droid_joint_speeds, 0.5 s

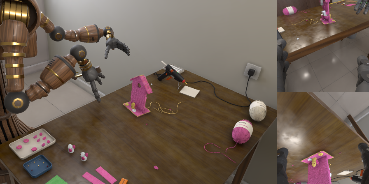R joints -13 26 140 16 -99 -51, 413 -309 84, 42 -8 -90, 34 94 7, 126, tips 0 -76 144, 23 103 129, 0 74 146, -23 101 131. L joints 35 4 58 77 -94 -10, 638 50 107, -3 -96 -29, -98 9 -20, 126, tips 0 76 145, 23 -74 147, 0 -74 146, -23 -74 146. Torso joints 700. Camera 69 -1421 814, 39 76 -53, 91 -40 9

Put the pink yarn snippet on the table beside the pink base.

done
